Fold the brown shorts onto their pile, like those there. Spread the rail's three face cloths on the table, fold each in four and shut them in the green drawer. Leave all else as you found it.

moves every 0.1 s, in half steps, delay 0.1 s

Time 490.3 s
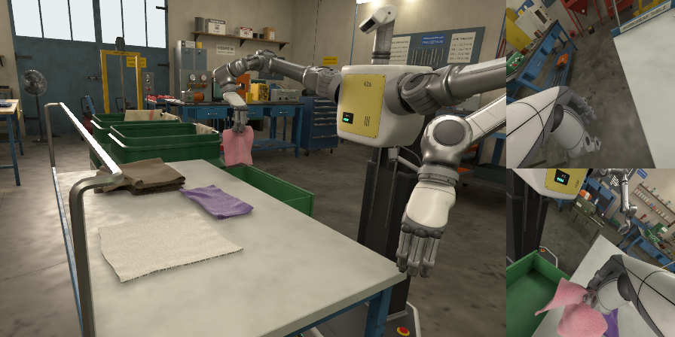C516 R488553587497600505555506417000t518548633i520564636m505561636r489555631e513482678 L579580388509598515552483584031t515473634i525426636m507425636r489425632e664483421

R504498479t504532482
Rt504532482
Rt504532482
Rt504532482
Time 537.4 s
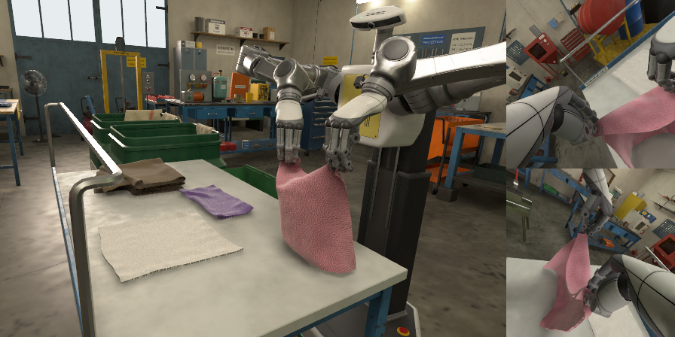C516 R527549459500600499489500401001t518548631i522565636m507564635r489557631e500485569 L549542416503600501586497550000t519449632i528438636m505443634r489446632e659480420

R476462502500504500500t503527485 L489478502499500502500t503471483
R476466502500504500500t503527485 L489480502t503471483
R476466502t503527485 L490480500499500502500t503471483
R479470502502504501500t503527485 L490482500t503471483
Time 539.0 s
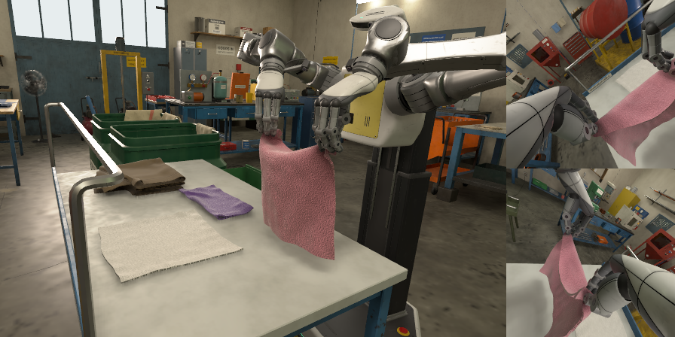C516 R515533458500600500483500401001t518548631i522565636m507564635r489557631e501477571 L543533415501600500586499550000t519449632i528438636m505443634r489446632e654482418

Rt503527485 Lt503471483
Rt503527485 Lt503471483
Rt503527485 Lt503471483
Rt503527485 Lt503471483
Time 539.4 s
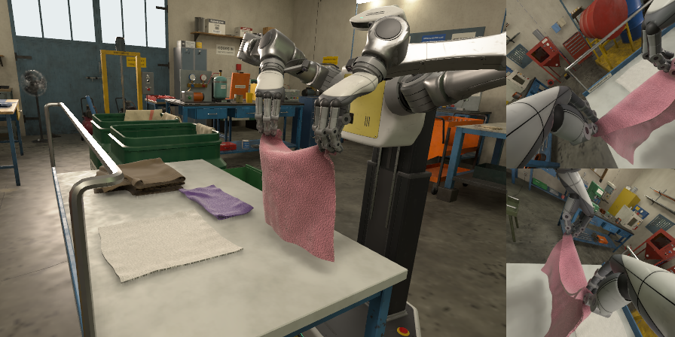C516 R515533458500600500483500401001t518548631i522565636m507564635r489557631e501477571 L543533415501600500586499550000t519449632i528438636m505443634r489446632e654482418

Rt503527485 Lt503471483
Rt503527485 Lt503471483
Rt503527485 Lt503471483
Rt503527485 Lt503471483
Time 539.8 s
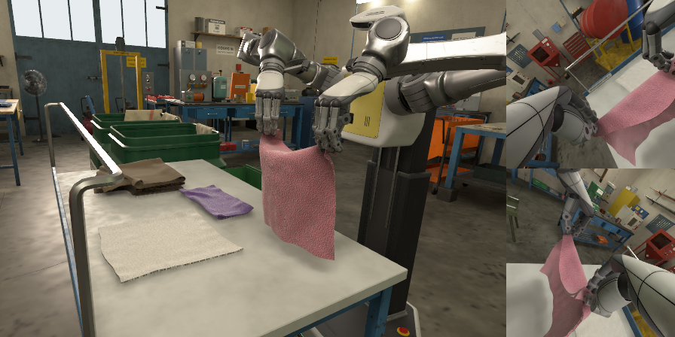C516 R515533458500600500483500401001t518548631i522565636m507564635r489557631e501477571 L543533415501600500586499550000t519449632i528438636m505443634r489446632e654482418

Rt503527485 Lt503471483
Rt503527485 Lt503471483
Rt503527485 Lt503471483
Rt503527485 Lt503471483
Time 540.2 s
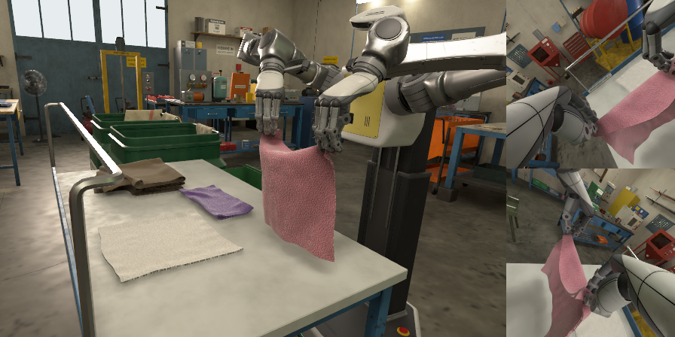C516 R515533458500600500483500401001t518548631i522565636m507564635r489557631e501477571 L543533415501600500586499550000t519449632i528438636m505443634r489446632e654482418

Rt503527485 Lt503471483
Rt503527485 Lt503471483
Rt503527485 Lt503471483
Rt503527485 Lt503471483
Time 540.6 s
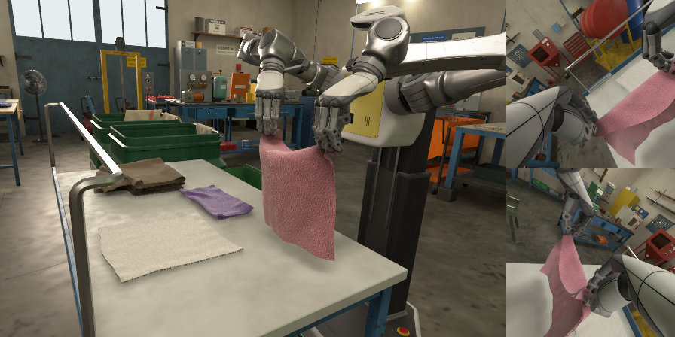C516 R515533458500600500483500401001t518548631i522565636m507564635r489557631e501477571 L543533415501600500586499550000t519449632i528438636m505443634r489446632e654482418

Rt503527485 L500496503t503471483
R496498499t503527485 L495496496t503471483
R487498493500498500500t503527485 L487498491t503471483
R481500489500494500500t503527485 L483500485499500502500t503471483
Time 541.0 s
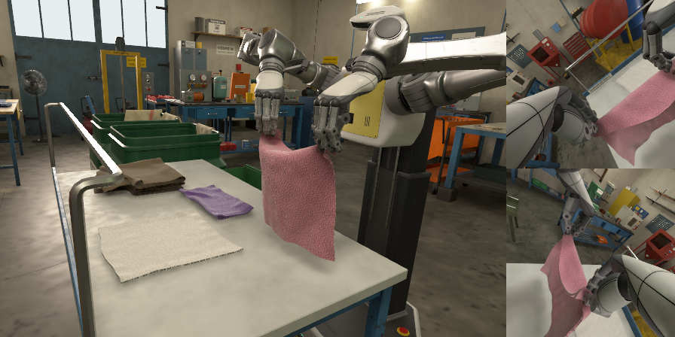C516 R514532457500600500484500401001t518548631i522565636m507564635r489557631e501477570 L542533414501600500586499550000t519449632i528438636m505443634r489446632e653483418

R479500488499494502500t503527485 L482500484t503471483
R482500487499494502500t503527485 L483500483t503471483
R484500488499494502500t503527485 L483500485t503471483
R484502491500494500500t503527485 L485502487t503471483
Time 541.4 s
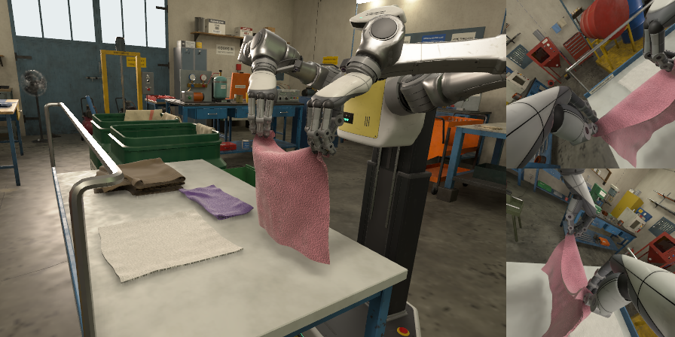C516 R509533454500600500489500401001t518548631i522565636m507564635r489557631e502480568 L537533410500600500586500550000t519449632i528438636m505443634r489446632e649485416

R484502491500494500500t503527486 L486502485t503471483
R485504489t503527486 L487502488t503471483
R487504491499496502500t503527485e507512483 L488504489499500502500t503471483
R491506496499494502500t503527485e505510489 L491504491t503471483
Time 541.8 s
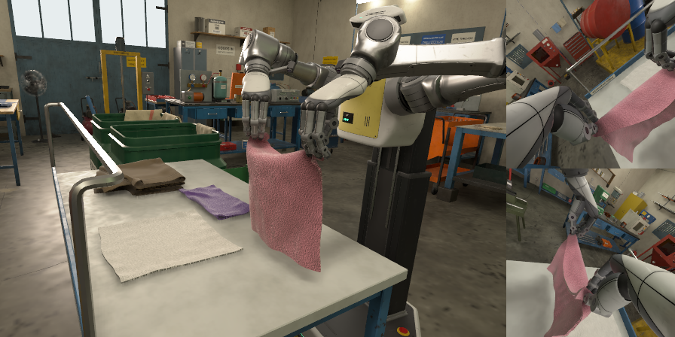C516 R506534451500600500492500400001t518548631i522565636m506564635r489557631e503482565 L534534406500600500586500550000t519449632i528438636m505443634r489446632e646487415

R492506497499494502500t503527485e505510489 L494506495t503471483
R496510499498496499500t503527485e503514490 L497508498t503471483
R499512502498496499500t503527486 L500510500t503471483
R504516505500496500500t503527486 L505514504t503471483
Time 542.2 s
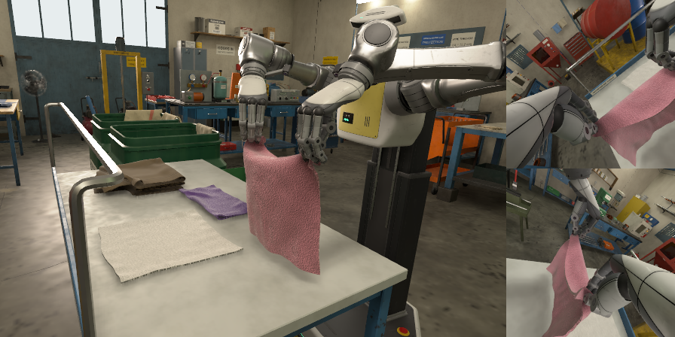C516 R504537450500600500496500400000t518548631i522565636m506563635r489557631e503483565 L533537405500600500586500550000t519449632i528438636m505443634r489446632e645489415

R510522507500496500500t503527486 L507522507t503471483
R511526508500496500500t503527485 L511526508t503471483
R513528509t503527485 L513528509t503471483
R515526511500498500500t503527485 L515524511t503471483
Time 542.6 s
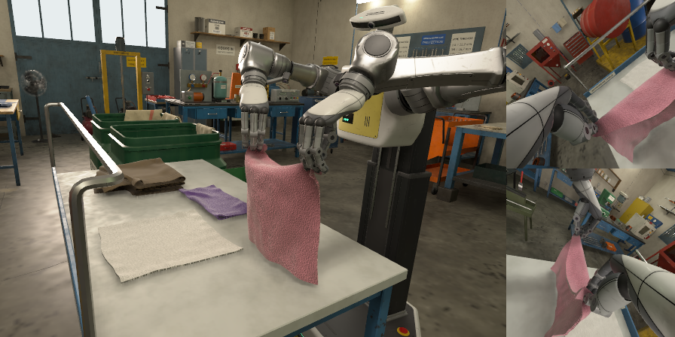C516 R506542451500600500499500400000t518548631i522565636m506563635r489557631e502487565 L535542406500600499586500550000t519449632i528438636m505443634r489446632e647489415

R517520515t503527485 L515522513t503471483
R518516516500498500500t503527485 L519516514t503471483
R523514516500496500500t503527486 L523512516503500500500t503471483
R526512519t503527486 L524510518t503471483
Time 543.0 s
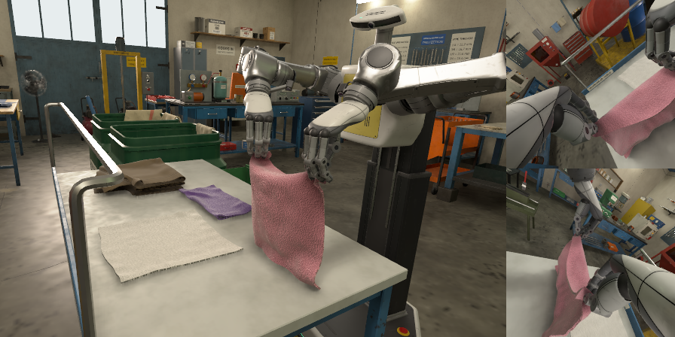C516 R509546453500600500500500400000t518548631i522565636m506563635r489557631e501488566 L538546408500600499586500550000t519449632i528438636m505443634r489446632e649489415

R528510523500498500500t503527486 L528510520502502497500t503471483
R530510524500498500500t503527485e496496509 L531510522t503471483
R531508522t503527485e496500509 L530508524502500497500t503471483
R531510522500498500500t503527485e496504505 L531510522504500495500t503471483
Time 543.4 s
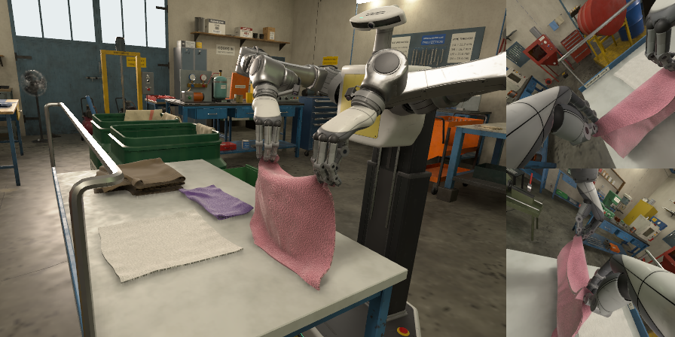C516 R516549457500600500502500400000t518548631i521565636m506563635r489557631e499488570 L544549412502600501587498550000t519449632i528438636m505443634r489446632e655486417

R531512522t503527485 L529512521504500495500t503471483
R528514523500498500500t503527485 L528514520502500494500t503471483
R528516520t503527485 L525514520t503471483
R528518520501498498500t503527485 L526518522504500495500t503471483
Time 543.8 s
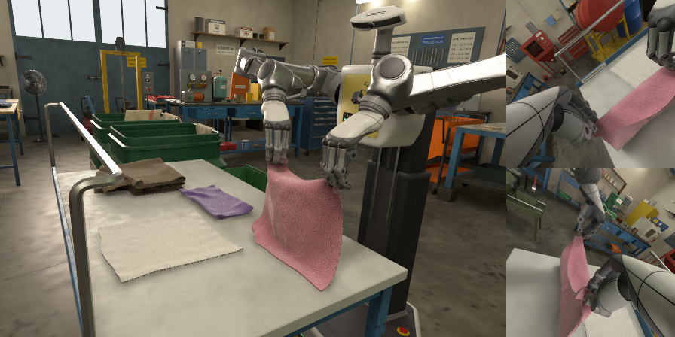C516 R522552461500600500503500400000t518548631i521565636m506563635r489557631e497490572 L550552416505600503587494550000t519449632i528438636m505443634r489446632e658484419

R528520520t503527485 L526518519504500495500t503471483
R528520520500498500500t503527486 L526520519504500495500t503471483
R525520520t503527486 L526520519502500494500t503471483
R525520520t503527485 L524520518502500494500t503471483
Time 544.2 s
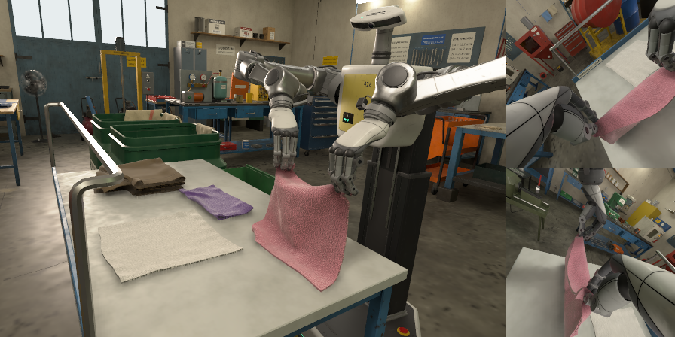C516 R527557465500600500504500400000t518548631i521565636m506563635r489557631e496493573 L556557420509599505586490550000t519449632i528438636m505443634r489446632e660483420

R526522519t503527485 L524522518504500495500t503471483
R526524519t503527485 L524522518504500495500t503471483
R524524518500498500500t503527485 L524524518504500495500t503471483
R524524518t503527485 L521524518504500495500t503471483
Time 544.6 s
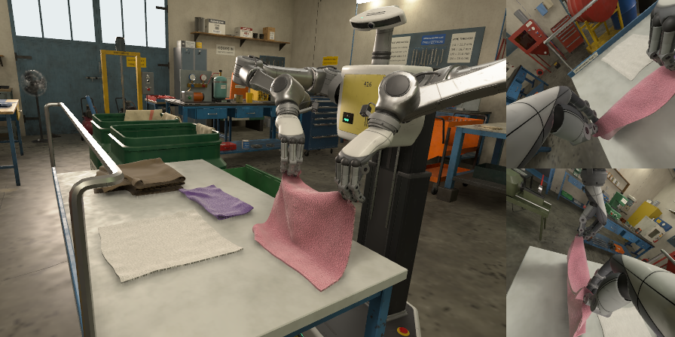C516 R532562468500600500505500400000t518548631i521565636m506563635r489557631e495497574 L561562423512599507586486549000t519449632i528438636m505443634r489446632e662482421

R524524518t503527485 L521524518t503471483
R524524518t503527486e497518500 L523524516501500496500t503471483
R523524516t503527486e497520500 L523524516501500496500t503471483
R523526516t503527485e498522499 L523524516502500497500t503471483
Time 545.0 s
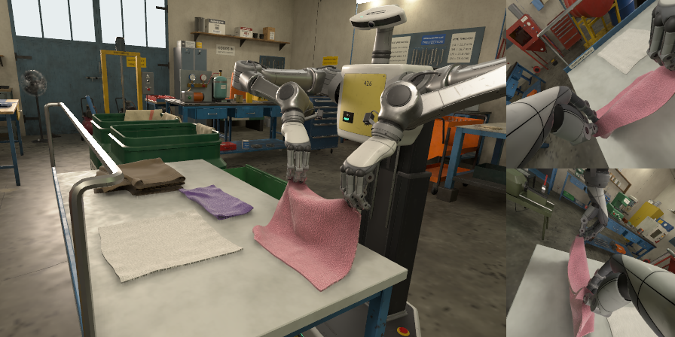C516 R537567471500600500505500400000t518548631i521566636m506563635r489557631e495501575 L565567426515599508585483549000t519449632i528438636m505443634r489446632e662481421

R521528518500498500500t503527485 L521526515502500497500t503471483
R521524515t503527485 L519522514502500497500t503471483
R521526515t503527485 L520526517502500497500t503471483
R521526515t503527485 L520526517502500497500t503471483
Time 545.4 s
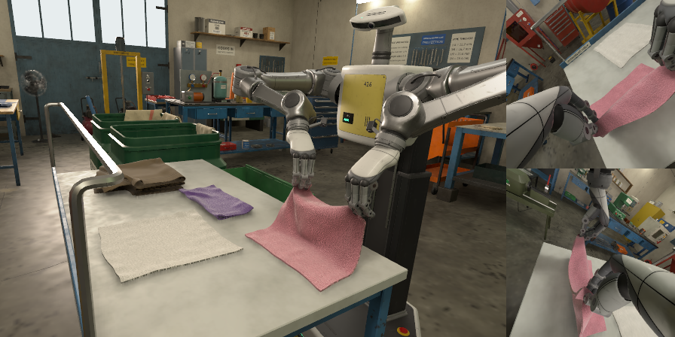C516 R541573474500600500506500400000t518548631i521566636m506563635r489557631e495507575 L569573429517598510585480549000t519449632i528438636m505443634r489446632e663483421

R518526516t503527485 L519526514t503471483
R518526516t503527485 L518524513501500498500t503471483
R519526514t503527486 L519526514t503471483
R518524513500498500500t503527486 L518526516t503471483
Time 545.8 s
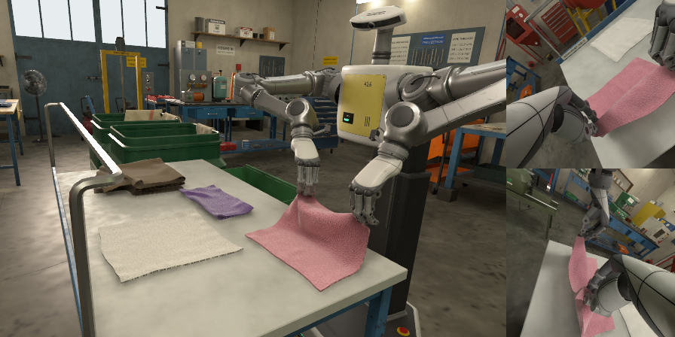C516 R545579476500600500506500400000t518548631i521566636m506563635r489557631e495513575 L573579431518598511585478549000t519449632i528438636m505443634r489446632e664484421

R518524513t503527485 L518524516t503471483
R518524513t503527485 L518522513t503471483
R519524514t503527485 L518524513t503471483
R517524515500498500500t503527485 L518524513t503471483
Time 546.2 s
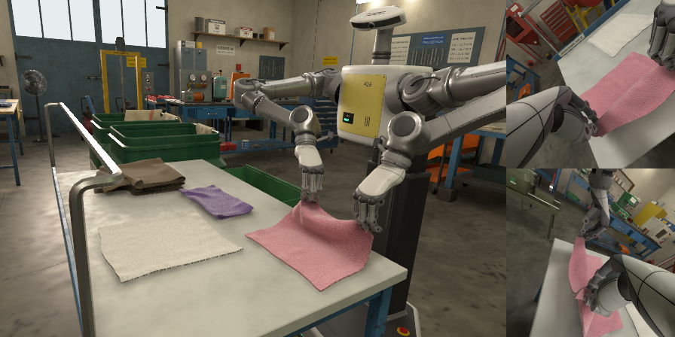C516 R548584479500600500507500400000t518548631i521566636m506563635r489557631e496518576 L576584434519598511585478549000t519449632i528438636m505443634r489446632e664486421

R517522515t503527485 L518522513t503471483
R516522512500498500500t503527485 L516522512t503471483
R516522512500498500500t503527485 L516522512499500502500t503471483
R515522511500498500500t503527485 L515520511t503471483
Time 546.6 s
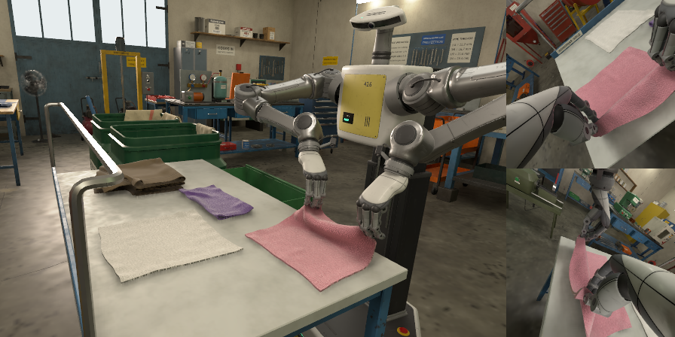C516 R551590481500600501508501400000t518548631i521566636m506563635r489557631e496523576 L580590436518598511585479549000t519449632i528438636m505443634r489446632e665488420

R515520511498498499500t503527485e503518502 L515520511499500502500t503471483
R515520511498498499500t503527485e504518501 L515520511t503471483
R513520509t503527485e504518501 L515520511499500502500t503471483
R510520510500498500500t503527485 L512520511t503471483
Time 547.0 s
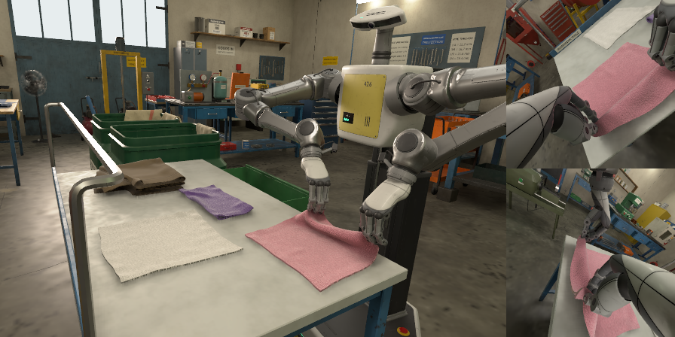C516 R554594482500600500510500400000t518548631i521566636m506563635r489557631e497526577 L582594437517598510585480549000t519449632i528438636m505443634r489446632e665489420

R509518509t503527485 L510518510499500502500t503471483
R509518509t503527485 L509518509498500503500t503471483
R507518507t503527485 L510518507498500503500t503471483
R507518507t503527485 L508518506498500503500t503471483
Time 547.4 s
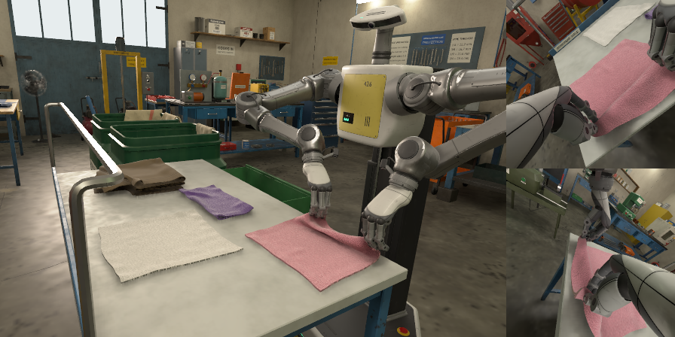C516 R556598483500600500510500401000t518548631i521566636m506563635r489557631e498530577 L584598439515598509585482549000t519449632i528438636m505443634r489446632e666492420

R508518506t503527485 L505516506498500503500t503471483e495514496
R506516505t503527485 L505516506496500505500t503471483
R505514506t503527485 L505514506496500505500t503471483
R505514506t503527485 L508516506499500504500t503471483
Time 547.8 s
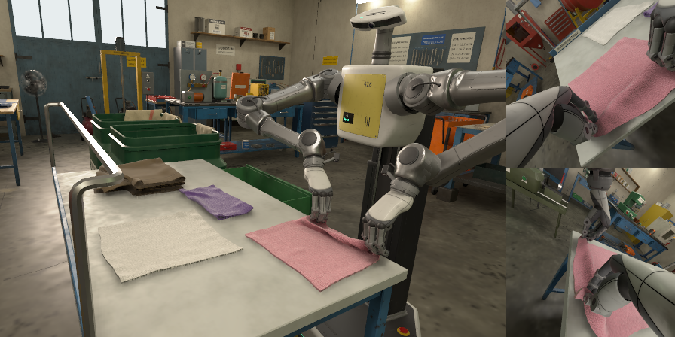C516 R557602484500600500510500401000t518548631i521566636m506563635r489557631e499534578 L585602439512599507586486550000t519449632i528438636m505443634r489446632e666496419

R505512506t503527485 L505514506499500504500t503471483
R503508502t503527485 L504508505498500503500t503471483
Rt503527485 Lt503471483
R500500503t503527485 Lt503471483
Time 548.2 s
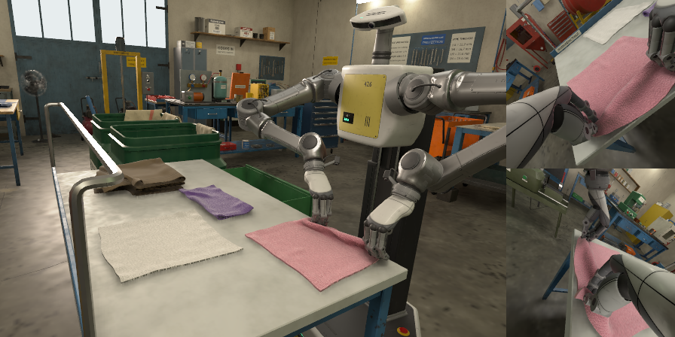C516 R557604485500600500510500401000t518548631i521566636m506563635r489557631e499536578 L586604440510599506586488550000t519449632i528438636m505443634r489446632e666498419

Rt503527485 Lt503471483
Rt503527485 Lt503471483
Rt503527485 Lt503471483
R502500504t502522489i501479492m500490496r500501500 L502500501t502476487i494521491m501506496r500499500
R501500506t500508497i501488496m500495498r500503500 L503500500t500490496i495513496m501503499r500497500
R500502510t498491502i503498499m500501500r500508500 L503498500t498508502i497502499m501496501r500492500
R500502510t498490503i501497500m500499500r500505500 L504498501t498510502m501498501r500495500
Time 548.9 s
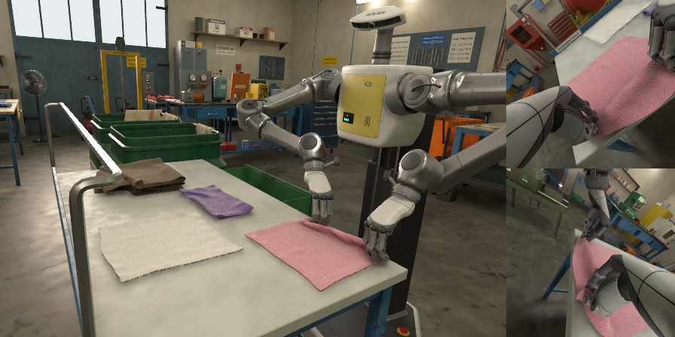C516 R557605485500600500510500401002t518546632i524565636m506564636r489561631e499537579 L586605440510599506586488550000t519451632i527438637m506442635r489443631e666498419

R500502510t497486503i501501500m500502500r500506500 L504498501t498513502i497500498m501495500r500494500
R500500507i501501500m500501500r500501500 L506498499t498510502i498502499m501497501r500499500
R500500507i500504500m500504500r500504500 Lt498510501i498500498m501492501r500496500
R501498508t500501500i500501500m500500499r500500501 L503498500i498501499r500498500
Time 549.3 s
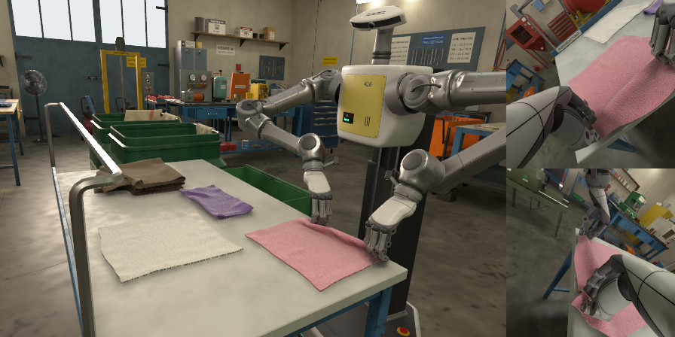C516 R557605487500600500510500401016t516533635i525565635m506565635r489566631e499537580 L587605439510599506586488550010t516464635i525436636m506440634r489438631e667497419

R500498510t500500499i500503500m500503500r500503500 L503498500t499503500i498498499m501489502r500495500
R500498510t500502499i500499500m500501500r499500500 L504498501t500498500i498500499r500497500
R499500509t500497500i500503500m500504501r500504500 Lt500501500i498498499m501487502r500495500
R500498507t499494500i500506500m500506500r500507500 L504498501t499504499i498496498m501485501r500493500
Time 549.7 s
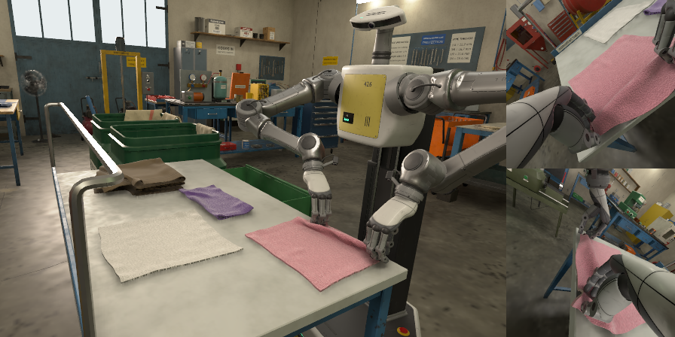C516 R557605488500600500510500401017t516534634i525567636m507568635r488568631e499537581 L587604439510599506586488550019t516466635i525429636m506433634r489433631e667496419

R501498506t498491500i500510500m500509500r500510500 Lt499509500i498494498m501481501r500490500
Rt499497500i500504500m500503500r500504500 Lt500501500i499501498m501488502r500498500
R500492503r500499500 L502494501t500502500i498503498m501489502r500498500
R500482503t500498500i500501500m500501500r500501500 L502486501t499504500i498504499m501489502r500497500
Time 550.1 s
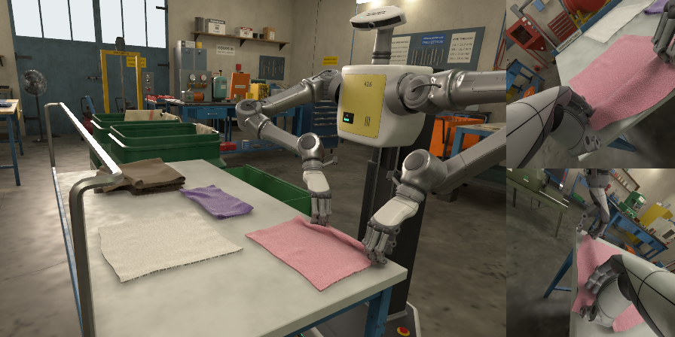C516 R557605489500600500510500401030t515528634i525574636m507574636r489575631e498537582 L587604438510599506586488550033t515471634i525420635m506423634r489427631e667495420

R499474504499504502500t499496500i500504500m500504500r500504500e495478494 L499480502i498503499m501488502r500494500
R498472503499510502500e496484495 L499478502i498504499
R494472501500520500500i500502500 L497476500i499504499m501496501r500498500
R493470500500528500500 L494474498499500502500i501501501m500507500
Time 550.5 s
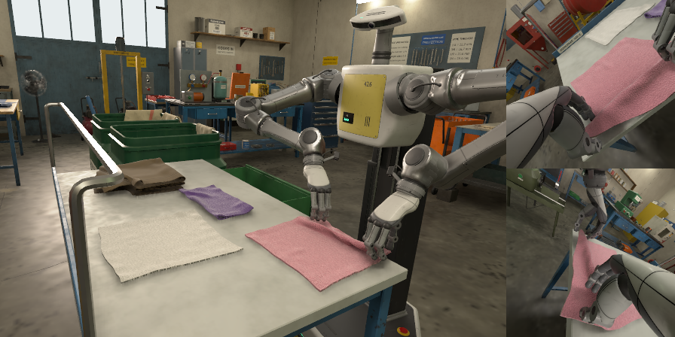C516 R556600489500600500505500400037t514524634i525578636m507577636r489578631e498534581 L587601438510599506586488550043t514476634i523422634m507412636r489422631e667493420

R491472499499532502500 L491472496498500503500i502500501m499510499
R490474497499534502500 L488472496498498503500m499509499
R494482498499524502500 L491480499498498503500i501499501
R497490500
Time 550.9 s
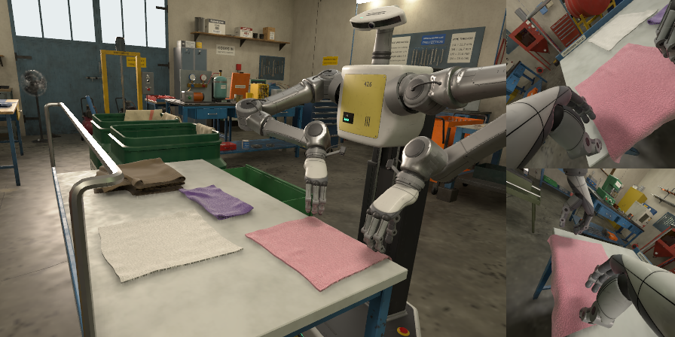C516 R554595488500600499482499402037t514524634i525578636m507578636r489579631e499537580 L585596437508600505586490551038t514476634i525423635m506421635r489422631e667489421

hold
hold
hold
hold
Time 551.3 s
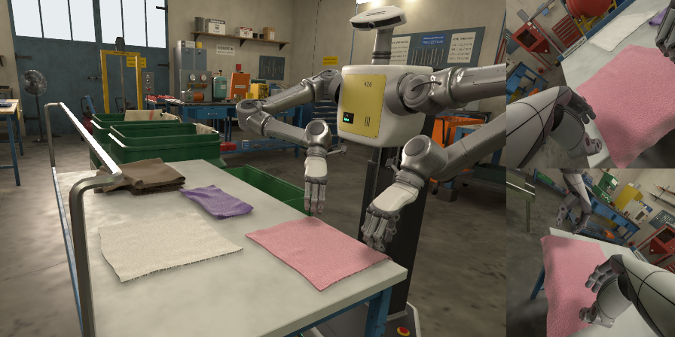C516 R554594488499600499481499402037t514524634i525578636m507578636r489579631e499537580 L585595437508600505586491551038t514476635i525422636m506422635r489422631e667488421

hold
hold
hold
hold
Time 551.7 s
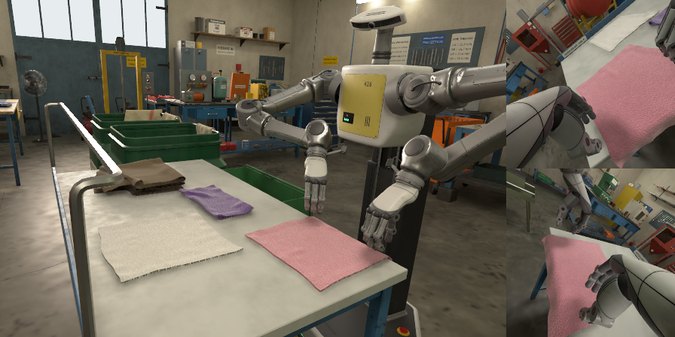C516 R554594488499600499481499402037t514524634i525578636m507578636r489579631e499537579 L585595437508600505586491551038t514476635i525422636m506422635r489422631e667488421

hold
hold
hold
hold
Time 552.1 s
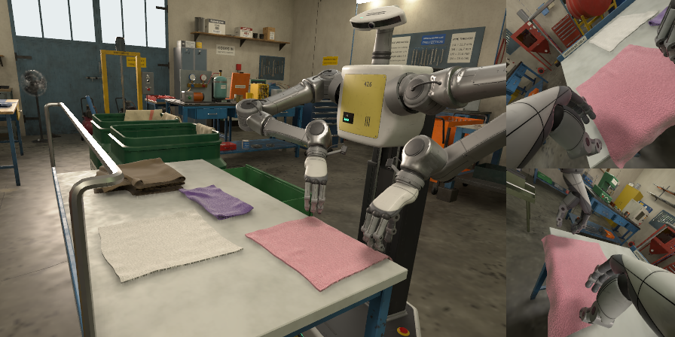C516 R554594488499600499481499402037t514524634i525578636m507578636r489579631e499537579 L585595437508600505586491551038t514476635i525422636m506422635r489422631e667488421

hold
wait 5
R496496499500508500500t500499500i500501500m500501500r500501500 L497496500t500502500i500499500m500499500r500498500
R491496496500516500500t500497500i500502500m500503500r500502500 L493494500499498502500i500498500m500498500
R487496493500520500500 L486492499498498503500t500502500
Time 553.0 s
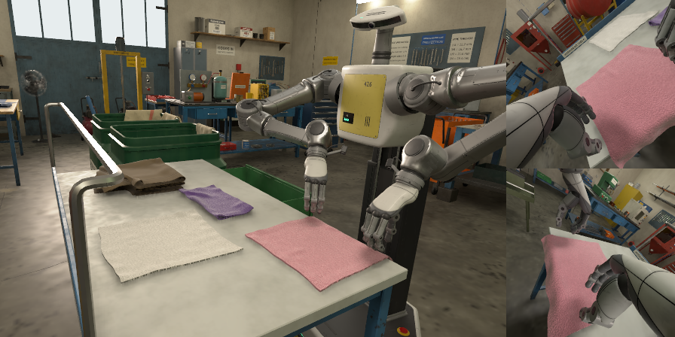C516 R553594487499600499477499403038t514524634i525578636m507578636r489579631e500538579 L584595437508600505586491551039t514477635i525422636m506421635r489421632e667489421

R486494492499520502500 L483492500498498503500
R484492491499522502500i500501500e507502487 L481490499498498503500
R481494489499524502500e508502486 L480490498498498503500
R478494489499526502500e509504484 L478492496496498505500
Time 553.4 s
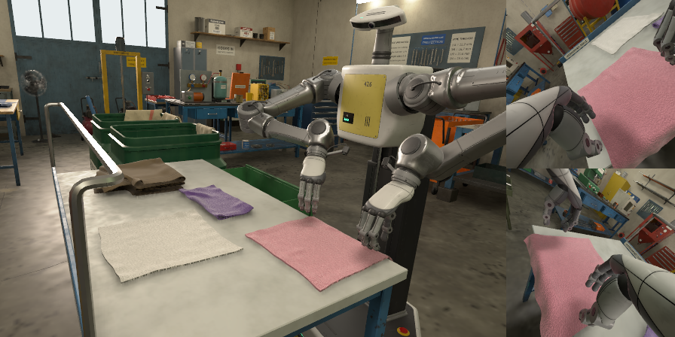C516 R550593485499600499462498407043t514521634i525580636m507581636r489580631e501539577 L580594436506600503585493552042t514478634i525420636m506420635r489420632e666491420

R477494488498526499500e511508485 L478492496496498505500
R477496488500528500500e512508484 L476492495496498505500
R475496487499528502500e513508482 L475494497498498503500
R478496486499528502500e514508481 L475496497498498503500
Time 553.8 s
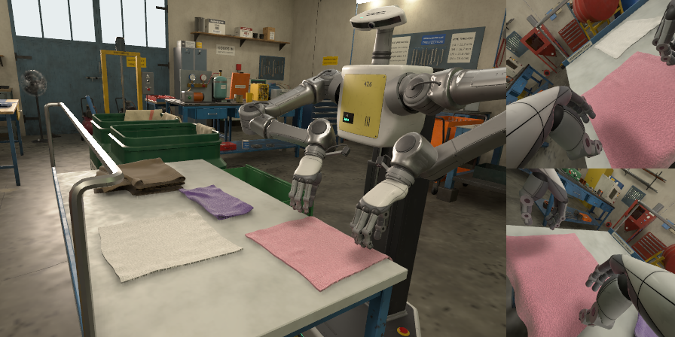C516 R545592482499600499445498417043t514521634i525580636m507581636r489580631e503540574 L575592435502600502584497554042t514478634i525420636m506420635r489420632e664494419

R478498486499528502500 L478496496496496505500
R478498489499526502500 L478496496
R480498490499524502500 L481498496498498503500
R481498491499524502500 L482498497496498505500
